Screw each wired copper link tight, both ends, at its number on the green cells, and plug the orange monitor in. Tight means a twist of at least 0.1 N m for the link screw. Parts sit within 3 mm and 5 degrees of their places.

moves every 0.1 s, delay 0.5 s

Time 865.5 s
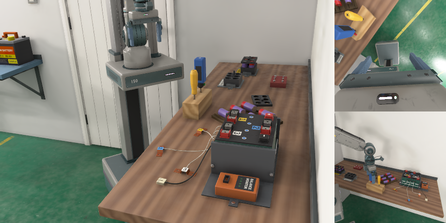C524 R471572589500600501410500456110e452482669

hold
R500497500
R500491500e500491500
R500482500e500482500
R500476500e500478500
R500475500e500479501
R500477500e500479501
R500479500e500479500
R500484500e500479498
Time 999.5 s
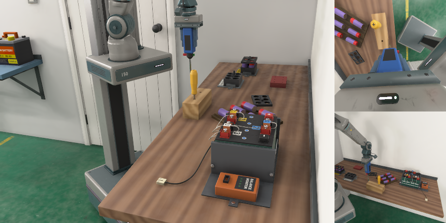C524 R515580602500600500408500540042e457468643

hold
hold
B501500498
B505500492
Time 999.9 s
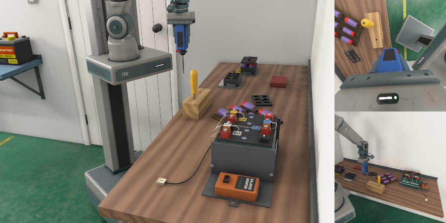C524 R508577607500600500408500540042e449466645

B511500482
B518500472
B524499463
R500499499 B529499454
B534498447
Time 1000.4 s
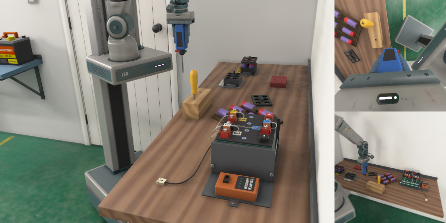C524 R508577607500600500408500540042e448466645

R499499499 B538498441
B542497435
B546497430
B549496426
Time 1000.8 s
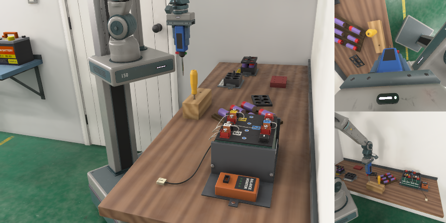C524 R507577593500600500412500548042e452466635

B551496423
R499499499 B553496420
B554496419
B554495418
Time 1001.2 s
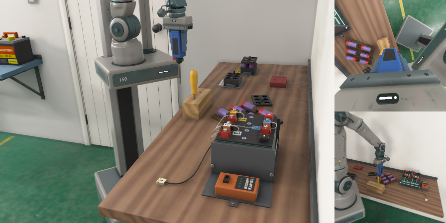C524 R503577569500600500421500561042e455466621

B553495418
B552496422
B551496426
B549496429
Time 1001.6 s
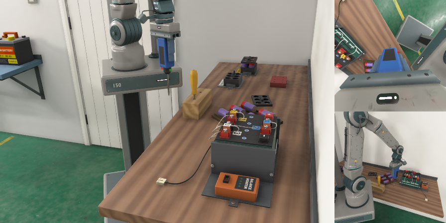C524 R490577535500600500437500578042e455466597

B545496432
B541497439
B537497445
B533498452
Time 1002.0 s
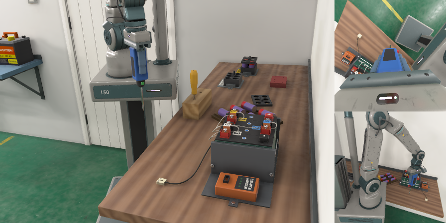C524 R465577500500600500461500592042e447466566

B528498459
R501498501 B523498468
B517499476
B511499485
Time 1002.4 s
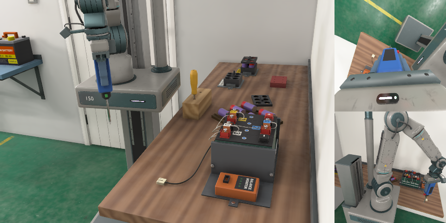C524 R441577479500600500480500598042e437466549

R501499501 B504499493
hold
R501499501
hold
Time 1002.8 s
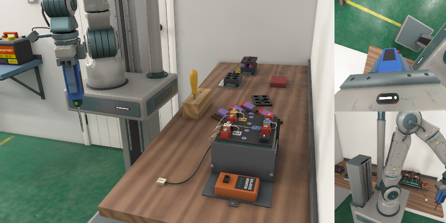C524 R426577470500600500492500600042e432466541

hold
R501497501 B500500500
R504496502
R511496503
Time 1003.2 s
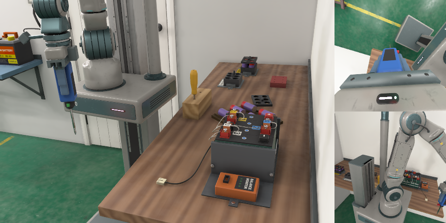C524 R423577468500600500494500600042e430466539

R519496505500499500500
R528496508500497500500
R535496511500495500500
R542496513500491500500
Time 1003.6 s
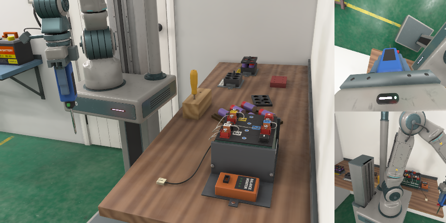C524 R423577468500600500494500600042e430466539

R548496514500487500500
R551496514500485499500
R552496515500485499500
R551495515500485500500
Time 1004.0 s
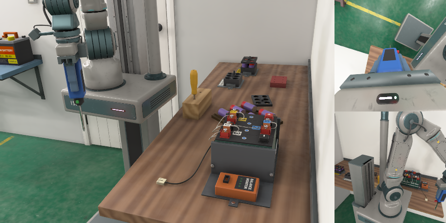C524 R431576470500600500492500600042e430466542

R551495515500484500500
R552496514500484499500
R552496514500485499500
R552495515500485500500
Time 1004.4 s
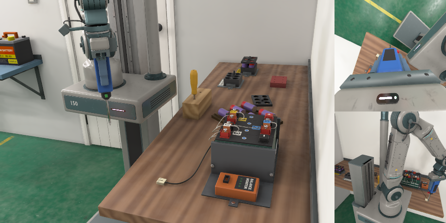C524 R451574476500600500475500597042e431465546

R551495515501484500500
R551495514500484499500
R551496514500485499500
R552496515500485500500
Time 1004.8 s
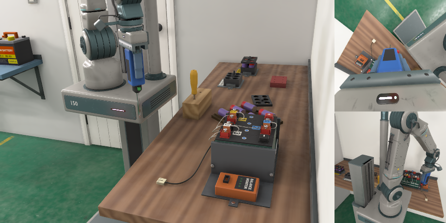C524 R473573483500600500453500588042e434465546

R552495515500484500500
R552495515500484500500
R551496515500485499500
R551496515500485499500
